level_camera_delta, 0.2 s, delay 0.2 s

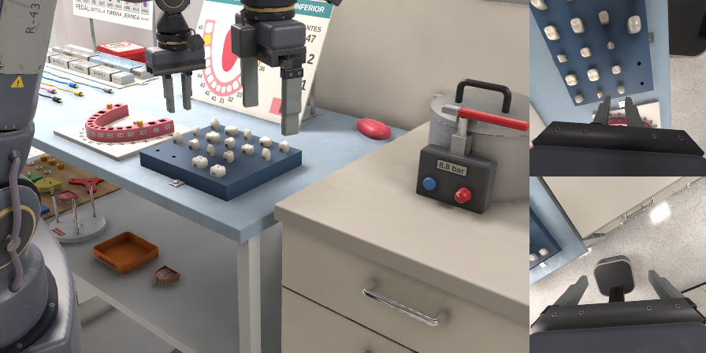R 4 258 761, 0 100 1, 42 1 -91, 110. L -180 396 1207, 0 100 1, -86 0 -51, 25. Base. Camera 511, 0 42 91, 100 1 0

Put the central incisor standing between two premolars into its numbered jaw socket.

R501500499500500500500 L566531432500464500500 B500500500
